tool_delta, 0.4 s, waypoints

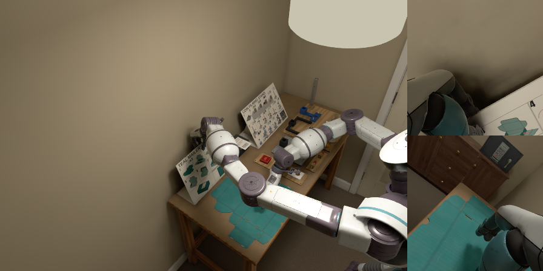R 254 1429 1046, -7 100 6, -67 0 -74, 119, tips 22 -13 151, 30 129 154, 6 130 154. L -113 1234 1286, 6 100 -4, 80 -7 -59, 0, tips 21 -47 152, 30 -65 155, 7 -66 155. Base. Camera 1493, -5 66 75, 100 8 0

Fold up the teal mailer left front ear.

R500500500500500500499t500500501i500501501m500500500 L500500502500500500502t500502500i500498500m500500500 B500500500
